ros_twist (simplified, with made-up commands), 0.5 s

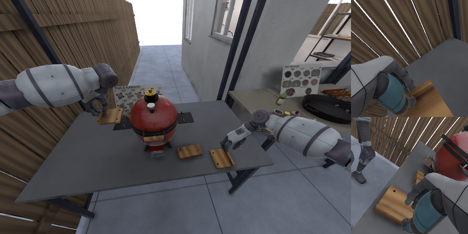R 680 -239 90, 1 1 -100, -32 95 1, 34, tips 22 31 153, 33 85 155, 9 85 154. L 620 547 298, 1 0 -100, 32 -95 0, 8, tips 22 -44 152, 34 -72 154, 10 -72 154. Base. Head 12 41. Camera 189 17 729, 74 15 -66, 20 -98 0

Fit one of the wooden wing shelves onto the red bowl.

right_twist: {linear: {x: 0.000, y: 0.000, z: 0.000}, angular: {x: 0.00, y: 0.00, z: 0.00}}
right_gripper: {position: 0.034}
right_thumb: {thumb_x: 0.000, thumb_y: 0.000, thumb_z: 0.000}
right_index: {index_x: 0.000, index_y: 0.000, index_z: 0.000}
right_middle: {middle_x: 0.000, middle_y: 0.000, middle_z: 0.000}
left_twist: {linear: {x: 0.007, y: -0.044, z: -0.053}, angular: {x: -0.01, y: 0.00, z: -0.02}}
left_gripper: {position: 0.000}
left_thumb: {thumb_x: 0.000, thumb_y: 0.000, thumb_z: 0.000}
left_index: {index_x: 0.000, index_y: 0.000, index_z: 0.000}
left_middle: {middle_x: -0.001, middle_y: 0.002, middle_z: 0.000}
cmd_vel: {linear: {x: 0.000, y: 0.000}, angular: {z: 0.000}}
head: {pan: 0.00, tilt: 0.00}
